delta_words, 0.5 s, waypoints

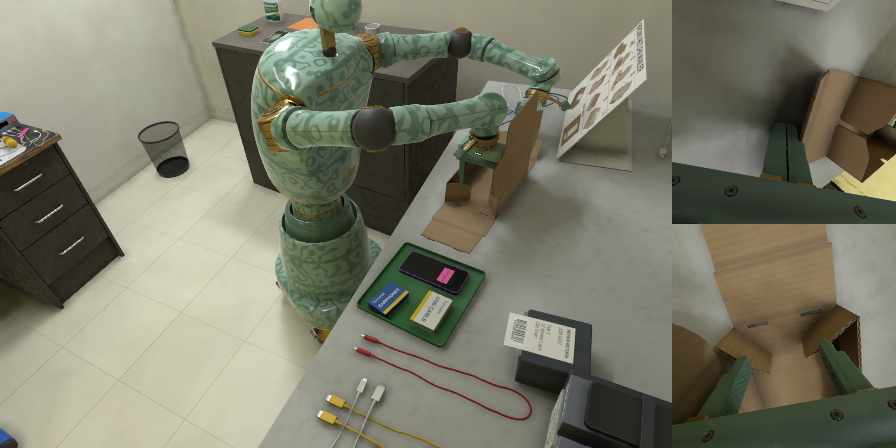R 287 738 941, 0 100 0, -80 0 59, 73. L 480 796 1203, -37 79 -49, -48 -61 -63, 0. Base. Camera 814, -7 66 75, 99 11 0

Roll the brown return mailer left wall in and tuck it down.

R down 9 away 1 tipaway 1 tipleft 1 close 1 L left 14 up 33 near 19 tipnear 7 tipleft 5 open 5 B500500500
